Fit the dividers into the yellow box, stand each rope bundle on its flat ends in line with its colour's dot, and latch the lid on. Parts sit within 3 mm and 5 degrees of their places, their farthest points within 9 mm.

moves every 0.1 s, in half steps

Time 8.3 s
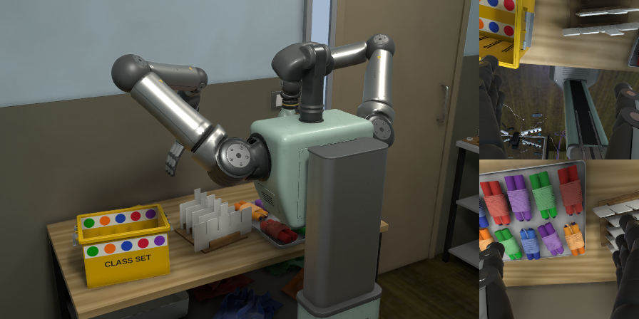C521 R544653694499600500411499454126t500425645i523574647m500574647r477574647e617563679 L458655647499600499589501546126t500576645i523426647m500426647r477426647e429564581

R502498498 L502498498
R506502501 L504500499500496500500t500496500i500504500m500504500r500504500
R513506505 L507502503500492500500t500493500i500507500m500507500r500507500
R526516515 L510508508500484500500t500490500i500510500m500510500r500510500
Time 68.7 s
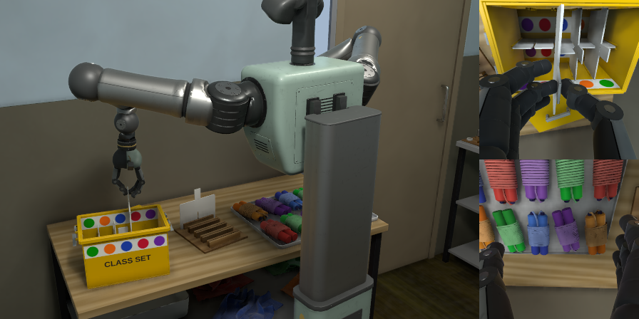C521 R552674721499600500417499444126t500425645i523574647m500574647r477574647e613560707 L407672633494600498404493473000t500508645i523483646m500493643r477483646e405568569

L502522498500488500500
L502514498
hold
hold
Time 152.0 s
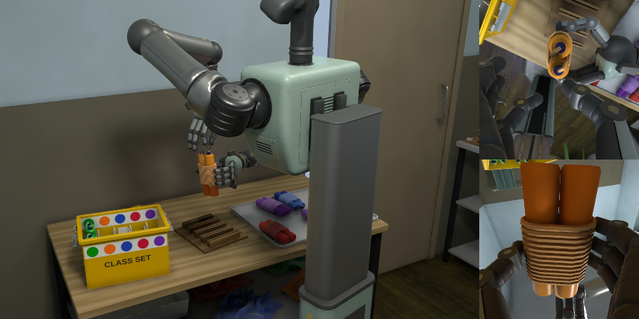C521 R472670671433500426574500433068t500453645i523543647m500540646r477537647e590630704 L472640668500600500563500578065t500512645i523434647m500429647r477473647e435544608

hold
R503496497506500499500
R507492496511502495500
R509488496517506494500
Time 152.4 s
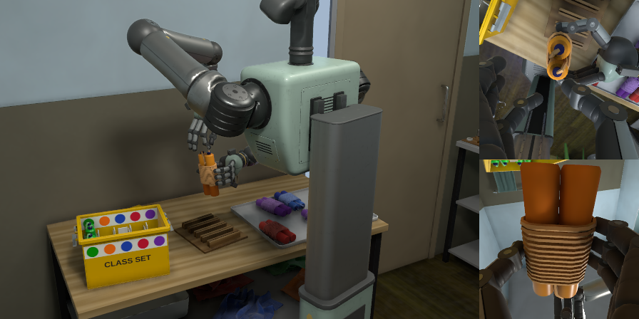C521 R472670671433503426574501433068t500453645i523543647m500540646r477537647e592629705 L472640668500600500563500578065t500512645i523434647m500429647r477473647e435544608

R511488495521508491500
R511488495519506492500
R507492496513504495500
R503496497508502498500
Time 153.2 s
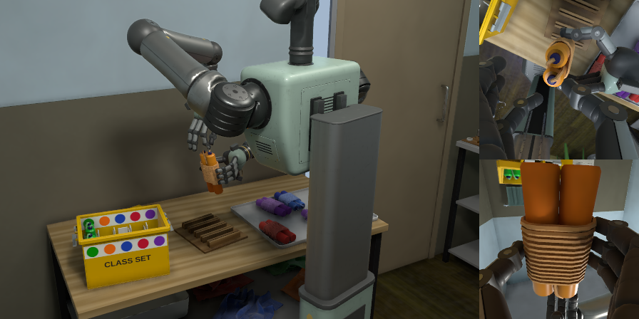C521 R475668671429518431570507429069t500453645i523543647m500540646r477537647e598624707 L472640668500600500563500578065t500512645i523434647m500429647r477473647e435544608

R498506498492486512500
R496508501493484514500
R496508501492486512500
R498504498495492507500
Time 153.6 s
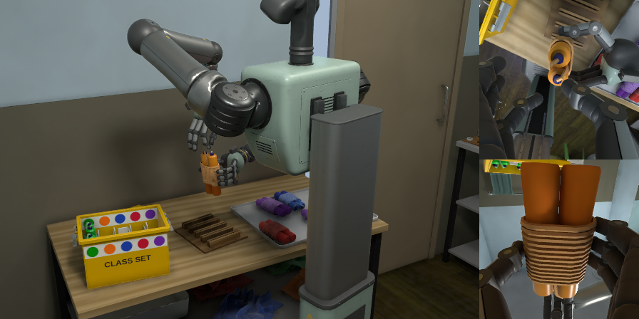C521 R474670671436508424577510437068t500453645i523543647m500540646r477537647e591626707 L472640668500600500563500578065t500512645i523434647m500429647r477473647e435544608

hold
R501496496
hold
L499500496t500513500i500534500m500528502r500495500
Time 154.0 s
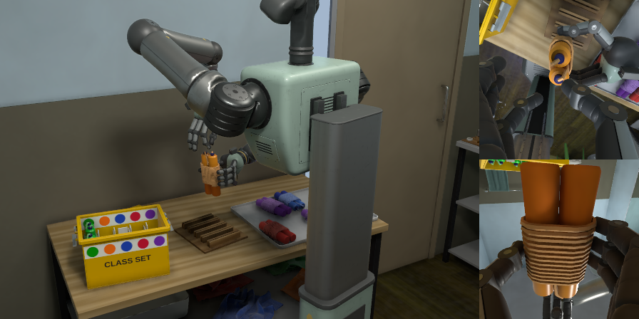C521 R474670671437507423577511437068t500453645i523543647m500540646r477537647e590626707 L472640668500600500563500578065t500512645i523434647m500429647r477473647e435544608

L497510497503496493500t500519500i500531500m500538500
L499524494503492487500i500527499m500534499e475524489
L499534494504494489500t500513500i500511499e480526494
L501540496503496493500
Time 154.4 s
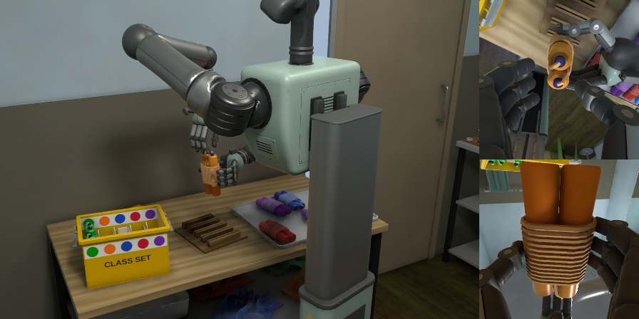C521 R474670671437507423577511437068t500453645i523543647m500540646r477537647e590626707 L472645668506600502559494580045t500529646i523466647m500466647r477469647e431548606

L503536497
L503526497
L503512497
hold
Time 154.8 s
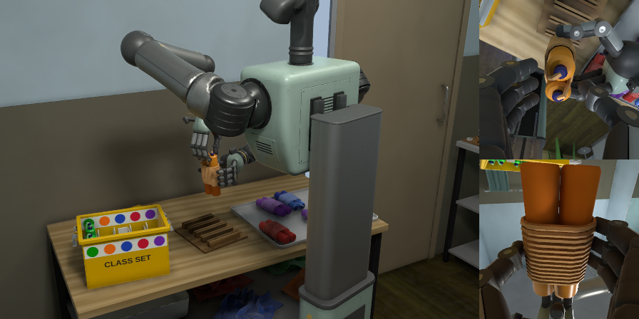C521 R474670671437507423577511437068t500453645i523543647m500540646r477537647e590626707 L473651668507600503559494581047t500532646i523468647m500468647r477469647e430552607

hold
hold
L501502496t500495500i500504500m500504500r500504500
L502504498t500494500i500505500m500506500r500505500
L502504498t500494500i500505500r500505500
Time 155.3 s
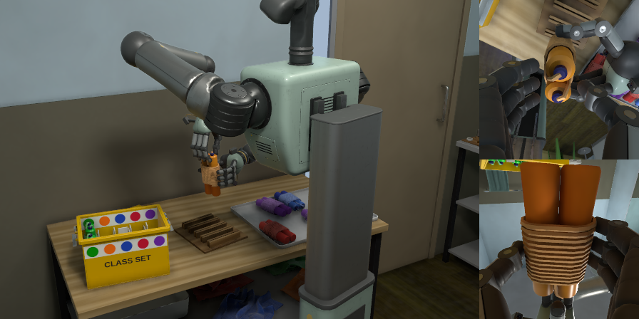C521 R474670671437507423577511437068t500453645i523543647m500540646r477537647e590626707 L473652668507600503559493581041t500530646i523470647m500471647r477471647e430553607

L499504496t500493500i500505500m500506500r500505500
L499502496t500493500i500505500m500506500r500505500
Lt500493500i500505500m500506500r500505500
L501498496t500496500i500505500m500506500r500505500
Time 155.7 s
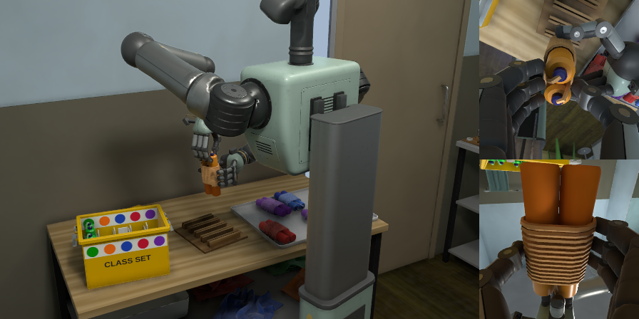C521 R474670671437507423577511437069t500453645i523543647m500540646r477537647e590626707 L473653668508600503559493581030t500524646i523475647m500476647r477476647e430553607

Lt500499499i500506500m500501499r500505500
Li500501500r500505500
Lr500506500
Lt500492498i500504499m500504499r500502499
Lt500481493i500511497m500510497r500507497
Rt500525497i500487499m500486499r500486498 Lt500476491i500514496m500513497r500510496
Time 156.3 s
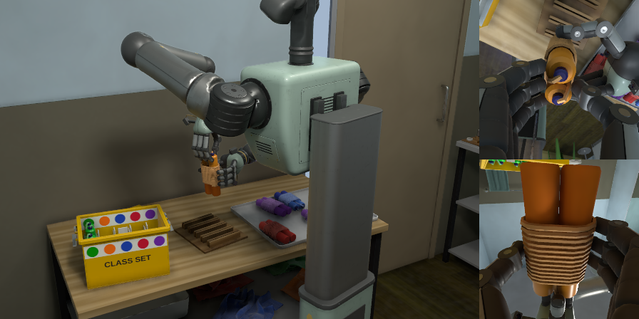C521 R474670671437507423577511437069t500454645i523543647m500540646r477537647e590626707 L473653668507600503559494581027t500522645i523478647m500478647r477481647e430553607

Rt500509500i500496500m500495500r500495500 Lr500511496
Rt500499500i500501500m500501500r500501500 Lt500477490i500514495m500513496r500511496
Lt500476489i500515495m500514496r500512496
Rt500499500i500501500 Lt500475489
Rm500501500r500501500
Rt500498500i500503500m500503500r500503500 Lt500474488i500516494m500515495r500513495
Rt500494500i500506500m500509500r500509500
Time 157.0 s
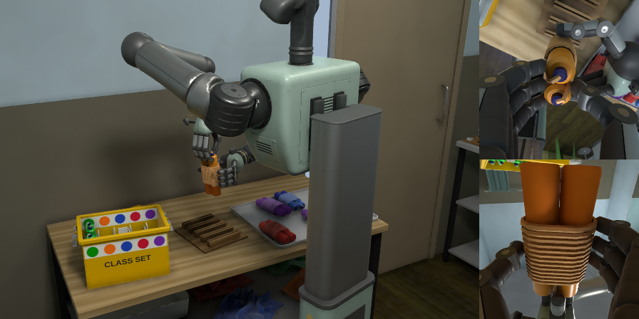C521 R474670671437507423577511437075t500450645i523546647m500543647r477541647e590626707 L473653668507600503559494581026t500522645i523479647m500478647r477482646e430553608

Rt500490500i500509500m500511500r500514500
Rt500489500i500511500m500512500r500515500 Lt500473487m500516495r500514495
Rt500491500i500510500m500510500r500512500 Lt500472487i500517494
Rt500495500i500506500
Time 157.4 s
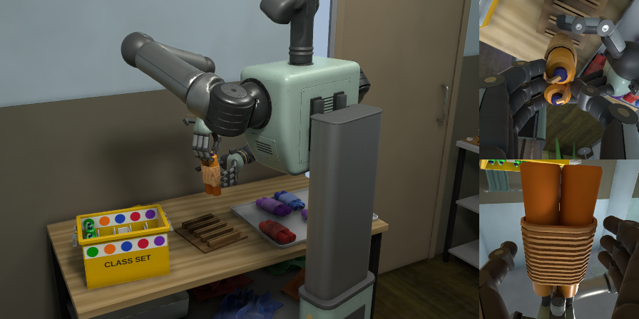C521 R474670671437507423577511437099t500440645i523558647m500557647r477557647e590626707 L473653668507600503559494581026t500521645i523479647m500478647r477482646e430553608

Rt500499500 Lt500471486m500517494
hold
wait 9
R502498498
R505498503
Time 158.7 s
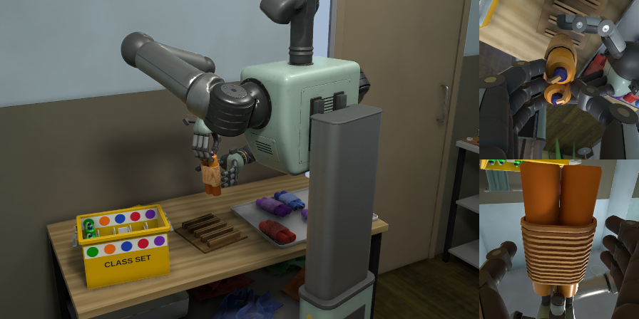C521 R474670672437507423577511437101t500440645i523559647m500559647r477558647e590626707 L473653668507600503559494581026t500521645i523479647m500478647r477482646e430553607

R516498515 L499498496
R527498527 L495496495500496500500
R537498539501500494500 L486494493500488500500
R548500549498500484500 L477492489498480500500
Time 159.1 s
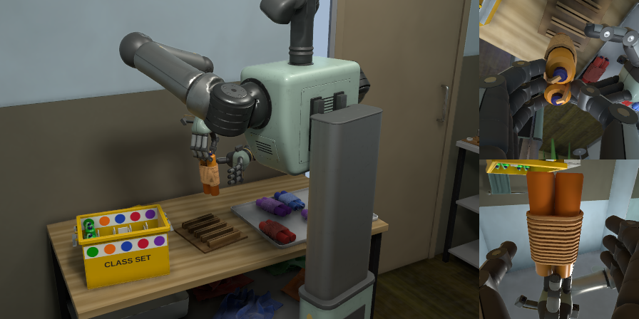C521 R481670679437509423578508437101t500440645i523559647m500559647r477558647e593623708 L471652667507600503554494584026t500521645i523479647m500478647r477482646e430553606

R556504549498502474500 L468492485498472500500
R559508550499504467500 L459492483498466500500
R562512547500504463500 L454492480498464500500
R562514547499506461500 L454492480496464501500
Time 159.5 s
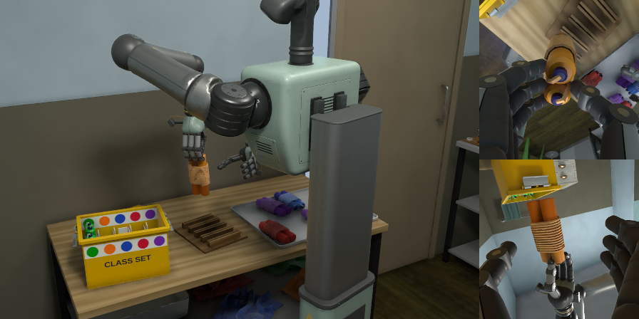C521 R494673691438524425575488435101t500440645i523559647m500559647r477558647e600615710 L462651664506600503531496595026t500521645i523479647m500478647r477482646e425554601

R560514546500508463500 L454494480496464499500
R562514547500508463500 L452496480498462500500r500515494
R562514546500508463500 L455498482498464500500
R561516544502510463500 L457498481498464500500
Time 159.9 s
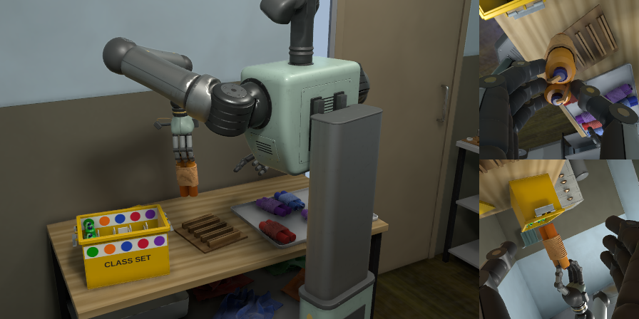C521 R508677702442540429564468430101t500440645i523559647m500559647r477558647e606608712 L452651660506600502503498600026t500521645i523479647m500478647r477482646e421555595

R562516546502512463500 L454498480498462500500e486502476
R562516546502514465500 L454496480498462500500
R562516546502514465500 L455496482496464501500
R561516544502516465500 L455498482496464501500
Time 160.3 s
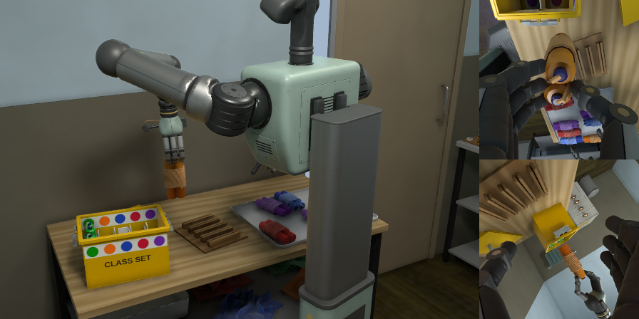C521 R522682713448556436544453424101t500440645i523559647m500559647r477558647e609602712 L442650657505600501475500597026t500521645i523479647m500478647r477482646e418556589

R561516544503516467500 L455500482498464500500
R561518542503518467500 L454498480498464502500
R559518544505520466500e499482504 L456498479498464502500e498490482
R561516544505520466500 L456498479498464500500e500480484
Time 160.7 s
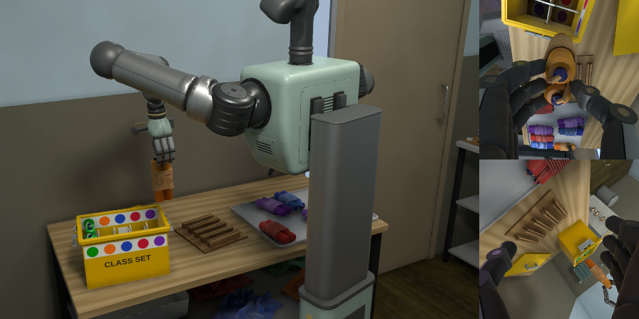C521 R535686723455570444520447418101t500440645i523559647m500559647r477558647e612599712 L432651653504600501449501586026t500521645i523479647m500478647r477482646e415556584

R562516546505520468500 L455498482498462500500
R561518544506522470500 L455498482498462500500
R561520544507522470500 L455500482498464500500
R561520544507524470500 L454500480498464500500
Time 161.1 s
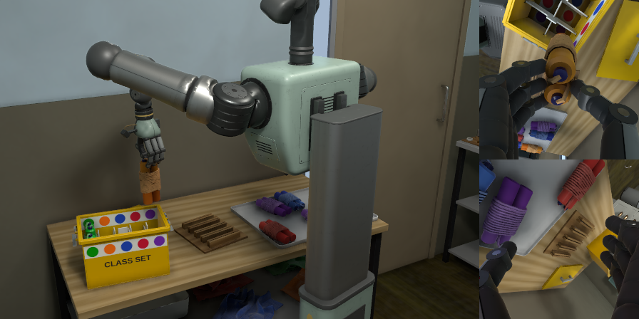C521 R549691734464581454493448415101t500440645i523559647m500559647r477558647e613596712 L422651650503600501427502568026t500521645i523479647m500478647r477482646e414556580

R559518542508524472500 L454500480500464502500
R561520544510526471500 L454500480500462502500
R561520544510526473500 L454500480498462500500
R561520544510526473500 L454500480498464500500
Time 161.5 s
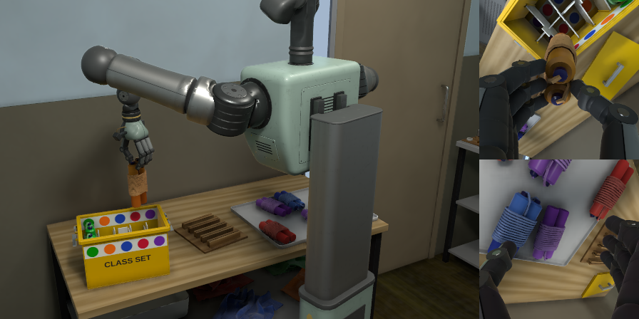C521 R561695743472589464470456415101t500440645i523559647m500559647r477558647e615596711 L413651647502600501412502548026t500521645i523479647m500478647r477482646e412558575

R561522544511528475500 L455502482498464502500
R561522544513528475500 L455502482498462502500
R561522544513528477500 L456500479500462500500
R561522544514528478500 L454500480500462500500e498502490
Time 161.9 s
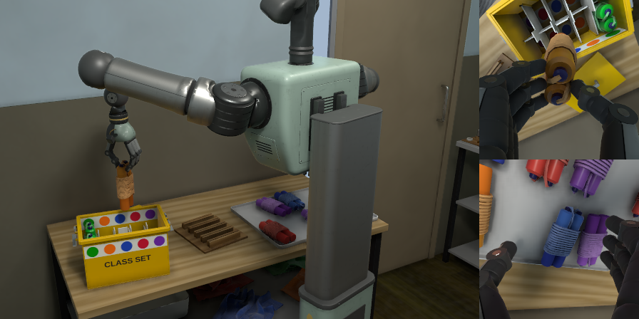C521 R577702755484596478443473423101t500440645i523559647m500559647r477558647e615597711 L402652643501600501402501518026t500521645i523479647m500478647r477482646e411560572

R559524542516530478500 L454502480498464500500
R557526543516530480500 L457502481498464502500e500498502
R559528542516528482500 L457504481500464502500e502492500
R558530540516530482500 L455504482500464502500
